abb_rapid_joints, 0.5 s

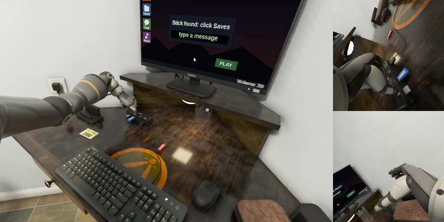R joints 35 26 -19 140 28 -42 90, 556 -28 1099, 27 96 -5, 94 -25 22, 81, tips 13 -10 103, 18 89 104, 3 90 105, -11 90 102, -24 88 86. L joints 21 57 52 46 73 -89 -114, 405 739 830, 26 26 -93, -71 70 0, 15, tips 14 -20 91, 14 -59 92, 5 -36 63, -8 -34 56, -18 -33 50. Torso joints 183. Camera 420 -1 1265, 20 84 -50, 98 -20 6
T_ROB_R: MoveAbsJ [34.9,26.3,-18.9,140.4,27.6,-42.5,89.6], vmax, fine, tool0;
T_ROB_R: g_MoveTo 80.6;
T_ROB_R: Set_thumb [12.5,-10.3,103.3];
T_ROB_R: Set_index [17.8,89.0,104.3];
T_ROB_R: Set_middle [3.3,89.6,105.3];
T_ROB_R: Set_ring [-10.6,89.9,102.2];
T_ROB_R: Set_little [-23.7,87.8,85.8];
T_ROB_L: MoveAbsJ [21.3,57.0,52.1,45.8,73.1,-89.0,-114.1], vmax, fine, tool0;
T_ROB_L: g_MoveTo 15.4;
T_ROB_L: Set_thumb [13.8,-19.9,90.7];
T_ROB_L: Set_index [13.9,-59.3,91.6];
T_ROB_L: Set_middle [5.0,-36.4,62.5];
T_ROB_L: Set_ring [-8.4,-33.6,55.6];
T_ROB_L: Set_little [-17.8,-32.6,50.1];
Set_torso [182.6];

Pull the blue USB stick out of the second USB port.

T_ROB_L: MoveAbsJ [22.4,54.8,50.2,41.7,72.4,-85.7,-119.1], vmax, fine, tool0;
T_ROB_L: g_MoveTo 15.5;
T_ROB_L: Set_thumb [14.7,-19.4,90.2];
T_ROB_L: Set_index [14.2,-59.0,91.9];
T_ROB_L: Set_middle [4.7,-36.6,62.3];
T_ROB_L: Set_ring [-8.5,-33.6,56.0];
T_ROB_L: Set_little [-17.2,-32.5,49.6];
